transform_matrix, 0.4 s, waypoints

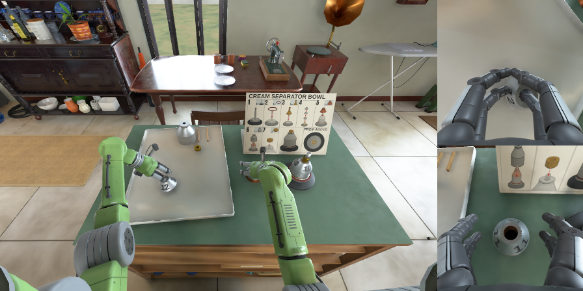R 601 -165 56, 70 3 -71, 4 -100 0, 110, tips 19 -63 147, 18 63 146, -18 63 146, -18 -63 147. L 574 230 41, 22 -47 -85, -68 -71 22, 0, tips 18 7 146, 18 -6 146, -18 -7 145, -18 10 146. Base. Camera 114 0 692, 70 0 -72, 0 -100 0
right matrix: 0.709 0.039 0.705 0.601 0.027 -0.999 0.028 -0.165 0.705 0.000 -0.709 0.056; gripper: 0.110; thumb: 0.019 -0.063 0.147; index: 0.018 0.063 0.146; middle: -0.018 0.063 0.146; ring: -0.018 -0.063 0.147
left matrix: 0.705 -0.675 0.217 0.574 -0.530 -0.705 -0.471 0.230 0.471 0.217 -0.855 0.041; gripper: 0.000; thumb: 0.018 0.007 0.146; index: 0.018 -0.006 0.146; middle: -0.018 -0.007 0.145; ring: -0.018 0.010 0.146
base: 0.000 0.000 0.000

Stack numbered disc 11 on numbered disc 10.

right matrix: 0.709 0.039 0.705 0.603 0.027 -0.999 0.027 -0.167 0.705 0.000 -0.709 0.037; gripper: 0.092; thumb: 0.019 -0.055 0.147; index: 0.018 0.053 0.146; middle: -0.018 0.053 0.146; ring: -0.018 -0.053 0.146
left matrix: 0.705 -0.675 0.217 0.574 -0.530 -0.705 -0.471 0.230 0.471 0.217 -0.855 0.040; thumb: 0.018 0.006 0.145; index: 0.018 -0.003 0.144; middle: -0.018 -0.006 0.145; ring: -0.018 0.007 0.145
